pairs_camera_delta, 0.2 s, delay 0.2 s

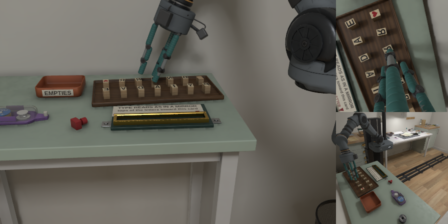R -48 -113 916, -39 84 37, -52 -53 67, 41. Camera 342, 2 -90 -43

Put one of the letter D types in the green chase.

position x=+0 y=+9 z=+4 rotation rx=+0.6 ry=-0.2 rz=+0.3 grip=-15
